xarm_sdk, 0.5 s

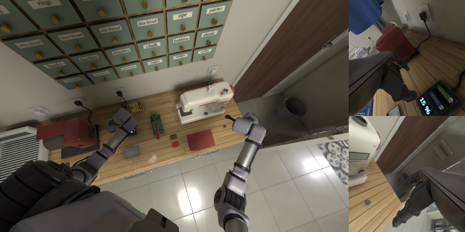R 625 -218 244, 7 -18 -98, 93 -35 13, 96, tips 15 -12 123, 26 105 124, 5 106 125, -16 106 122, -40 102 103. L 236 497 142, -1 1 -100, 62 -79 -1, 39, tips 15 -9 124, 24 -83 126, 5 -44 74, -11 -40 66, -27 -38 59. Base. Camera 209 27 988, 32 18 -93, 49 -87 0
right.set_servo_cartesian([624.7, -217.8, 244.1, 172.4, 8.0, 68.2])
right.set_gripper_position(850)
right.move_thumb(15.0, -12.0, 123.1)
right.move_index(25.9, 105.4, 124.4)
right.move_middle(5.0, 106.3, 125.3)
right.move_ring(-16.1, 106.2, 121.7)
right.move_little(-39.7, 102.0, 103.2)
left.set_servo_cartesian([236.1, 497.4, 141.8, -179.2, -0.2, 38.0])
left.set_gripper_position(347)
left.move_thumb(15.2, -9.2, 124.3)
left.move_index(23.8, -83.1, 125.7)
left.move_middle(5.0, -43.7, 73.9)
left.move_ring(-11.3, -40.2, 65.7)
left.move_little(-27.0, -37.6, 59.1)
base.move(0.0, 0.0, 0.0)

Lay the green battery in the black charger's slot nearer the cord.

finish()
